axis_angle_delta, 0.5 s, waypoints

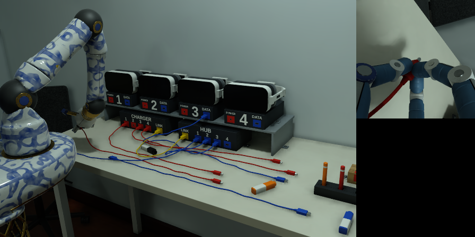R 446 230 74, 25 79 -56, 91 1 42, 4, tips 0 -13 145, 3 2 141, -11 8 145. Base. Camera -526 -1036 612, 76 56 -33, 58 -81 -6

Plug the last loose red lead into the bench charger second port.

position: 4.8 -3.1 0.8; rotation: 0.04 -0.02 -1.00 20.6; gripper: 0.0; thumb: 0.0 0.7 -0.4; index: -0.1 -0.1 0.0; middle: 0.7 -1.1 -0.6
base: 0.0 0.0 0.0
